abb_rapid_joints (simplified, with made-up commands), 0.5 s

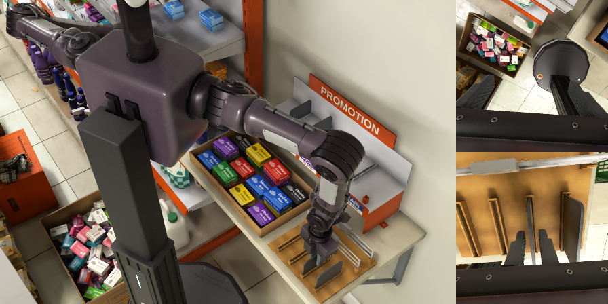R joints 59 101 -132 108 -18 -12 110, 119 -478 884, 0 0 -100, -41 -91 0, 20. L joints 104 85 -127 140 -73 -17 142, 260 290 1058, 0 0 -100, 0 -100 0, 110. Torso joints 924. Base. Camera -718 -750 2240, 58 39 -72, 52 -86 -5
T_ROB_R: MoveAbsJ [58.7,101.2,-131.6,108.5,-17.8,-11.9,110.3], v10, fine, tool0;
T_ROB_R: g_MoveTo 19.5;
T_ROB_L: MoveAbsJ [103.5,85.3,-127.2,140.2,-73.5,-17.3,142.0], v10, fine, tool0;
T_ROB_L: g_MoveTo 110.0;
Set_torso [924.0];
Set_base [0.0,0.0,0.0];

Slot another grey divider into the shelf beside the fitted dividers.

T_ROB_R: MoveAbsJ [57.3,104.7,-128.1,111.2,-20.3,-12.1,109.1], v40, fine, tool0;
T_ROB_R: g_MoveTo 0.2;
T_ROB_L: MoveAbsJ [103.4,85.4,-127.3,140.2,-73.3,-17.4,141.9], v10, fine, tool0;
